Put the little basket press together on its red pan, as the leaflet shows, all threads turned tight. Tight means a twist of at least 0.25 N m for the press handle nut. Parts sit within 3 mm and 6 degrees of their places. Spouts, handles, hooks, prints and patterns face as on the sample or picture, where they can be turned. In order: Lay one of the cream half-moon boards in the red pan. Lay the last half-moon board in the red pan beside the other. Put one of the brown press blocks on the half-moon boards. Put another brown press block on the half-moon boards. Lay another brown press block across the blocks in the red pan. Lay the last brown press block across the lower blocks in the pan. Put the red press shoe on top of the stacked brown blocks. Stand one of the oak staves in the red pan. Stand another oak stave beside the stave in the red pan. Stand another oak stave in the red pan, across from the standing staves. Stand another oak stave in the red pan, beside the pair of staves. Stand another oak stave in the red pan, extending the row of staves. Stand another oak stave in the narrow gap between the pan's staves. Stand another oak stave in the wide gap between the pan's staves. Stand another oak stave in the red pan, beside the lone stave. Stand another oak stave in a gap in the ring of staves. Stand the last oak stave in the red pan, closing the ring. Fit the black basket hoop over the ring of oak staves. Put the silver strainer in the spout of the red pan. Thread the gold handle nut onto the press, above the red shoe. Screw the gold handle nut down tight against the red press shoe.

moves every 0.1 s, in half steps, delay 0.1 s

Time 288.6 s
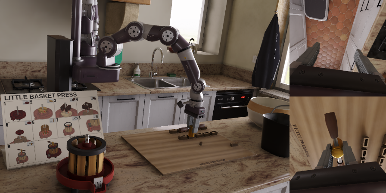C515 R569629591501600501443500582030e530517604 L413569773500600500451500587094e412464722

R412460430498490501500
R414460432498490501500
R414460432498488501500
R412458430500488503500
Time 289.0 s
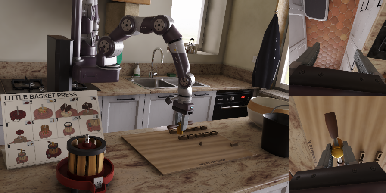C515 R552621576501600500437501578030e520505594 L413569773500600500451500587094e412464722

R412460430501488502500
R415460431500488500500
R415460431498488501500
R414460432498488501500
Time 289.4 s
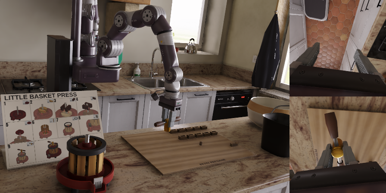C515 R535614562501600500431500572030e508497586 L413569772500600500451500587094e412464722

R414460432498488501500
R415460431498490501500
R415460431500490503500
R415460431500488503500
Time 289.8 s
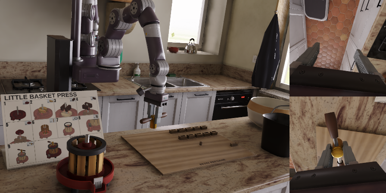C515 R517606547501600500425501566030e496491579 L413569773500600500451500587094e412464722

R427466440500490500500
R446472455500492500500
R466480473
R485490489
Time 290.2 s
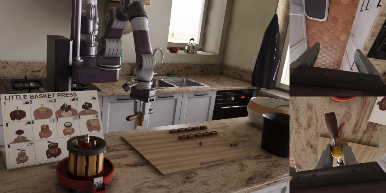C515 R504600536501600501421500561030e485487575 L412569772500600500451500587094e412464722

R496496498
hold
hold
hold
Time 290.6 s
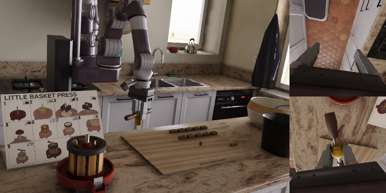C515 R503599535500600500421500561030e484487574 L413569772500600500451500587094e412464722

B499500500
B492501500
B480502499
B465504499
B453505499
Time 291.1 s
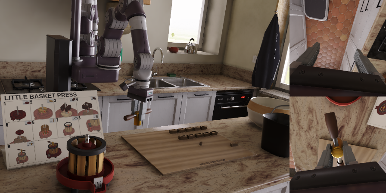C515 R501600534500600500421500561030e481487573 L411569772499600500451500587094e409464721

B446506498
B444506498
B447506498
B454505499
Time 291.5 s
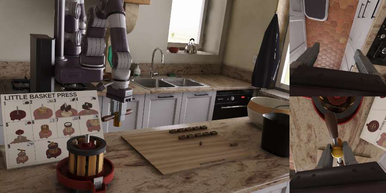C515 R479599525501600501421500562030e461487564 L390569762500600500451500587094e390464712

B465504499
B480502499
hold
hold
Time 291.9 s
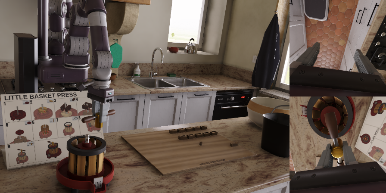C515 R464599518501600501421500562030e447487558 L376569756500600500451500587094e376465707

R508498504498500501500
hold
R492496499
hold
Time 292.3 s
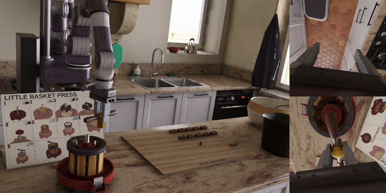C515 R466600519500600500421500562030e447487558 L378569757500600500452500587094e377464707

hold
hold
hold
hold
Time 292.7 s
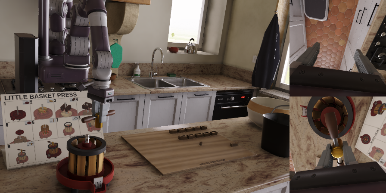C515 R465599518500600500421500562030e447487558 L377569757500600500451500587094e376464707

R491490484
R478484464
R466482441
R460486430
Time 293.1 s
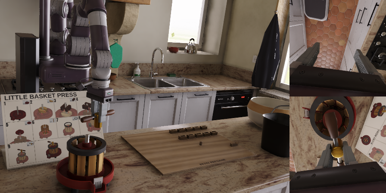C515 R463598515500600500421500562030e445487556 L377569757500600500452500587094e376464707

R468500444
R482512469
R496512491
R501502502
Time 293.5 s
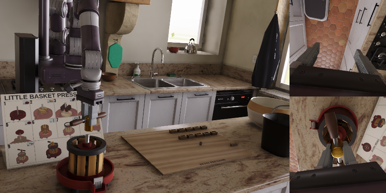C515 R457599504500600500421500562030e442492551 L377569756500600500451500587094e376464707

hold
hold
hold
hold
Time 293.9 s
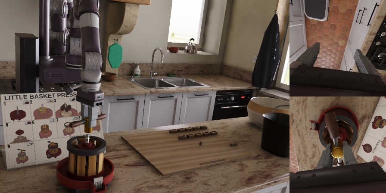C515 R457599504500600500421500562030e442492550 L377569757500600500451500587094e376464707

R498498501
R497502502
R497506502
R498508504
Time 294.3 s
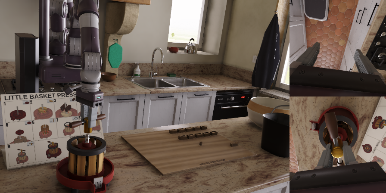C515 R457600503500600500421500562030e442492550 L377569757500600500452500587094e376464707

R498508504
R498508504
R500508503
R500506503
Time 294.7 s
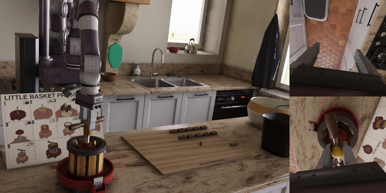C515 R456602503500600500421500562030e442494549 L377569757500600500451500587094e376464707

R500506503
R500504503
R500504503
R500504503
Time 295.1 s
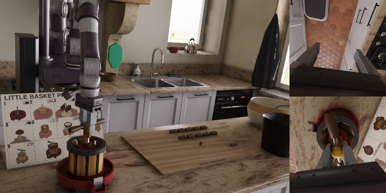C515 R456604503500600500421500562030e442495548 L377569757500600500451500587094e376464707

R500506503
R500496503
R500494503
hold
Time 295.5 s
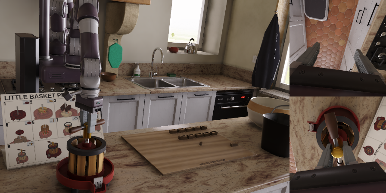C515 R457605504500600500421500562030e442496548 L377569757500600500451500587094e376464707

hold
hold
hold
hold
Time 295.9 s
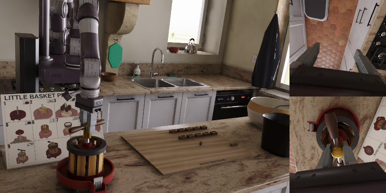C515 R457605504500600500421500562030e442495548 L377569757500600500451500587094e376464707

R498492501502512499500
R498494501502526499500
R500496503500546500500
R500498503500562503500
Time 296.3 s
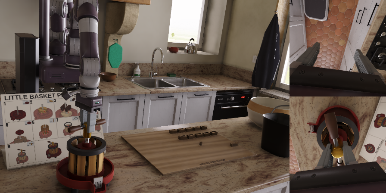C515 R456604503501600501427500568030e442495548 L377569757500600500452500587094e376464707

R500496503501582502500
R500498503500596500500
R500498503500606500500
R500496503500608500500
